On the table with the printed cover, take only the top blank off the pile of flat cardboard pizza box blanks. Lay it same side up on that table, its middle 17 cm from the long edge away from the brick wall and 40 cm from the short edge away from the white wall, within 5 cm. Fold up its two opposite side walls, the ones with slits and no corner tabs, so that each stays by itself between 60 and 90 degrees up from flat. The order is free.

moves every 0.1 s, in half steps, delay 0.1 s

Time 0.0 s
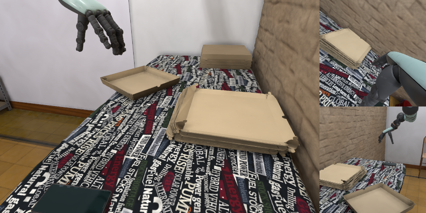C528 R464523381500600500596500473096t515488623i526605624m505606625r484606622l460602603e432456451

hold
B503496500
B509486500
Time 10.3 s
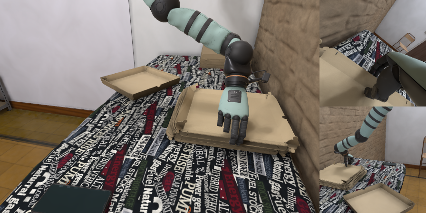C528 R555585367500600499471499404034t515521624i523570625m505571625r489540567l473538560e508502437

R499502504t501504500i500495500m500496500
R499504504i500495500m500496500
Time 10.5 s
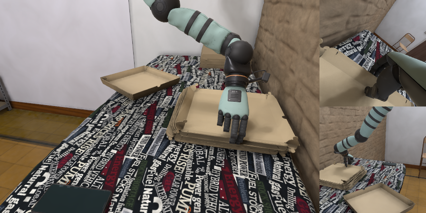C528 R555585367499600499471499404031t515522624i522568625m505569625r489540567l473538560e508502438

R500504506t500504500i500501500m500495500
R500502506t500505500m500501500
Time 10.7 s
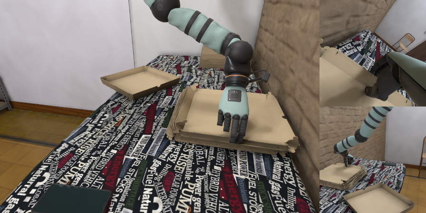C528 R555585367500600499471499404028t515523624i522567626m505567625r489540567l473538560e508502438

R500504506
R499504504t500505500
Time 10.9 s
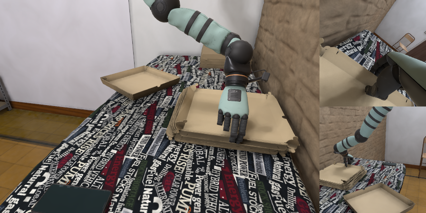C528 R555585368500600499471499404028t515526624i522569626m505568626r489540567l473538560e508502438

Rt500505500
hold
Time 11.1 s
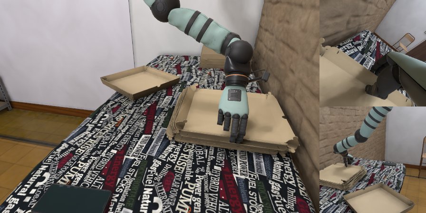C528 R555585368500600499471499404028t515527624i523570626m505569625r489540567l473538560e508502438

R499504502t500506500
hold
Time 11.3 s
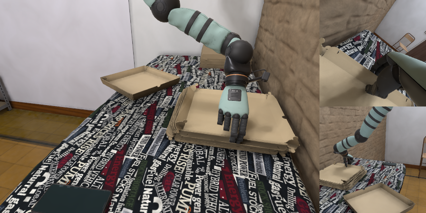C528 R555584368500600499471499404027t515528625i523570626m505569625r489540567l473538560e508502438

Rt501507500
Rt501508499
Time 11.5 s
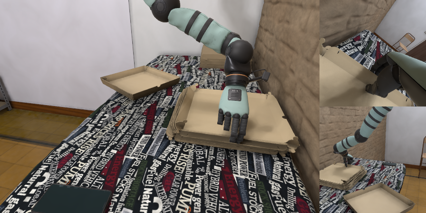C528 R555584368500600499471499404026t514528625i523570626m505569625r489540567l473538560e508502438

Rt501509499
Rt501509499
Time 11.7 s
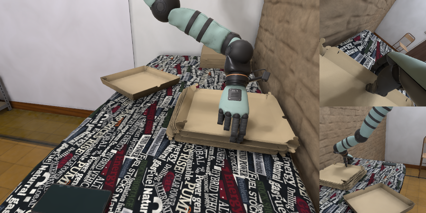C528 R555584368500600499471499404024t514531625i523570626m505569625r489540567l473538560e508502438

Rt500508499
Rt500507499
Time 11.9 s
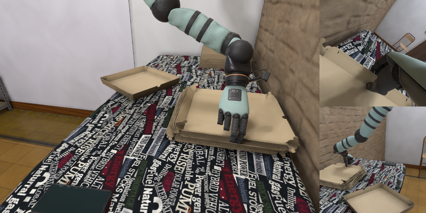C528 R555584368500600499471499404021t515534625i523570626m505569625r489540567l473538560e508502438

Rt500507499
Rt501507500
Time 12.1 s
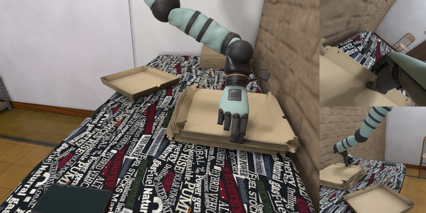C528 R555584368500600499471499404019t514536625i523570626m505569625r489540567l473538560e508502438

hold
Rt502516493i499490497m500492497r500500498l500500499
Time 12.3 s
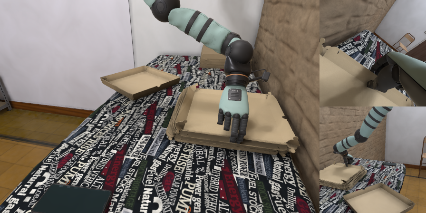C528 R555584368500600499471499404017t514538626i523571626m505569625r489540567l473538560e508502438

Rt505531483i499482495m500484494r500500497l500500497
Rt507540474i498476492m500479491r500500497
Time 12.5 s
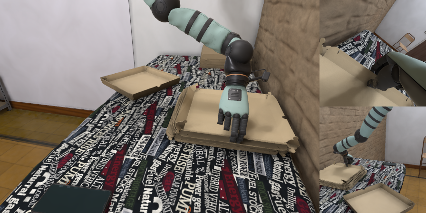C528 R555585369500600499471499404011t514541625i522568625m505566624r489540566l473538559e508502438

Rt506534478m500484493r500500497l500500497
Rt506529482m500485493r500500497l500500498
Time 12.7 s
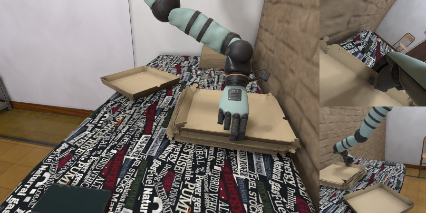C528 R555585369500600499471499404000t515550620i522562624m505562623r489540564l473538557e508502438

R496504499496500501500t506527483r500500497l500500498
R497502503487500504500r500500497l500500498
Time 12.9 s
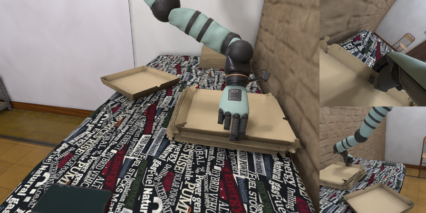C528 R555585369500600498471498404000t514550620i522562623m505562623r489540562l473538556e508502438

R498502509476500509500r500501497l500500498
R501502510474500510500
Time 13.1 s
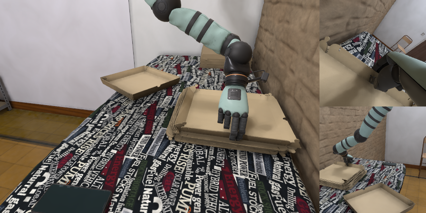C528 R555584369498600492471492405000t515550620i522562623m505562623r489540560l473538554e509502439

R501502510477500507500m500485492r500501498l500501498
R499498504496500501500i499483494m500483492r500501498
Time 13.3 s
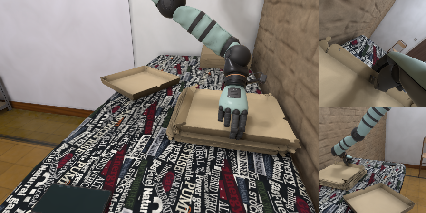C528 R555584369495598483471482406000t515550620i522562624m505562623r488541558l473538553e513499441

R498496501515500496500
R494496493527500492500t505527484r500501499l500501499
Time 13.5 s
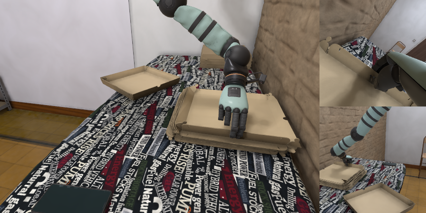C528 R555584370495599484471483406000t515550620i522561624m505561623r488542557l473539552e514499442

R498492492538500489500
R500488492546500485500
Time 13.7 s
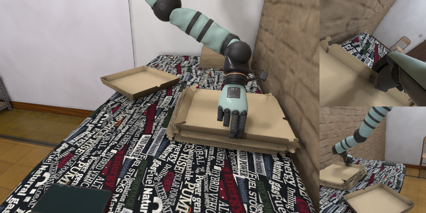C528 R555584370499600496471496404000t514550621i522561624m505561623r488542556l472539552e509502440

R497484490549500484500t506528483i499483493m500483491l500501499
R496484493548498486500
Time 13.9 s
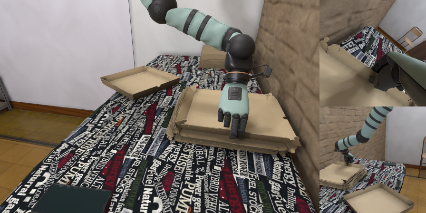C528 R555582369505599514471515405000t514550621i522561624m505561623r488543556l472540551e506503437

R500486494529498492500
R501494498510500497500
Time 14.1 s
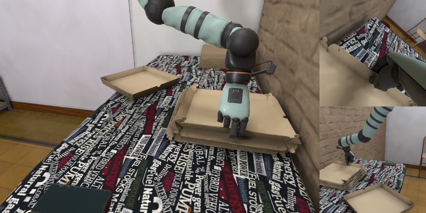C528 R555580369509595530473531409000t514549621i522560624m505560623r488543556l472540551e503503432

R501500504
hold
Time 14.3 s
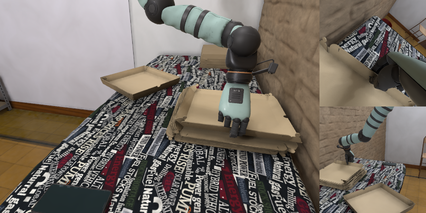C528 R555580369509594532473533410000t514549621i522560624m505560623r488543556l472540551e503503431

hold
R500494500
R500486500e498486501
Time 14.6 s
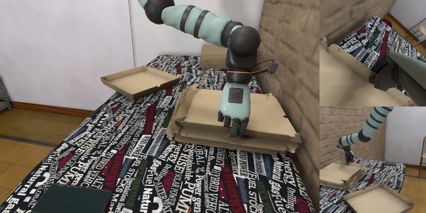C528 R555580369509594532473533410000t514549621i522560624m505560623r488543556l472540551e503503431

R500474500e498474501
R500466500e498464501
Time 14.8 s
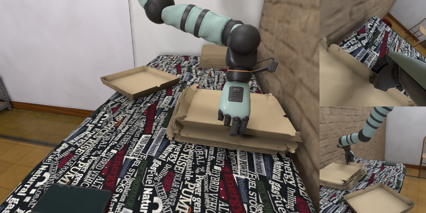C528 R555578369509594532473533410000t514549621i522560624m505560623r488543556l472540551e503502431

R500458500e500460500
R500450500e502458499
